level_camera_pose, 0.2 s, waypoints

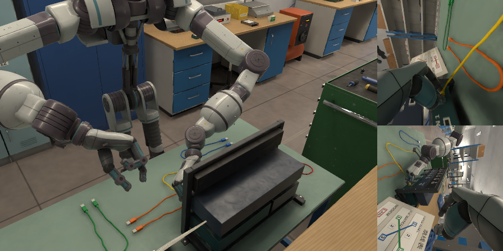R -122 585 588, 50 65 -57, 78 -5 63, 13, tips 22 35 153, 23 81 155, 9 54 93. L 59 868 759, 46 62 -64, 77 8 63, 0, tips 21 -46 153, 26 -73 155, 9 -56 79. Base. Camera 1710, 2 57 82, 100 -4 0
R470646397550565443578495563013t500500500i500500500m500500500 L515717440546562436577508563000t500500500i500500500m500500500 B500500500

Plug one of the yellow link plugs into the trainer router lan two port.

R470646397551565443577495563012t500499500 L514717440546562436577508563000t503478492i502523491
